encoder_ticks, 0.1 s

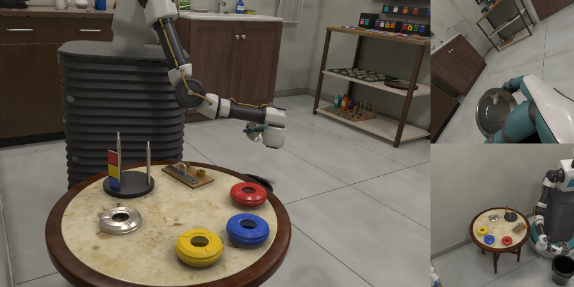R joints 29 21 68 95 -83 -14, 478 -153 536, -42 85 -30, 90 42 -6, 91, tips 14 -7 124, 23 100 126, 6 99 126, -10 43 56, -22 42 51. Torso joints 138. Base. Camera 17 -1468 1030, 20 90 -38, 98 -19 6
2382,2287,2817,3126,1098,1889,91,14,-7,124,23,100,126,6,99,126,-10,43,56,-22,42,51,138,0,0,2048

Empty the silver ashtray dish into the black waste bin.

2380,2301,2902,3053,1080,1834,76,15,14,127,23,87,128,6,89,127,-10,44,56,-21,42,51,138,0,0,2048
